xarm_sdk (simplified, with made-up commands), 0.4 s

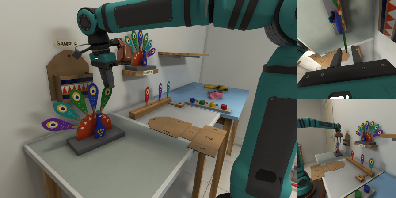R 580 53 1019, -3 -22 -98, 99 -14 0, 30. Camera 98 458 1150, 55 -78 -29, -81 -59 4
arm.set_servo_cartesian([580.4, 52.5, 1019.3, -179.9, 12.6, 82.1])
arm.set_gripper_position(228)

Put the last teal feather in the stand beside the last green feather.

arm.set_servo_cartesian([576.2, -20.9, 1058.1, -180.8, 14.3, 82.5])
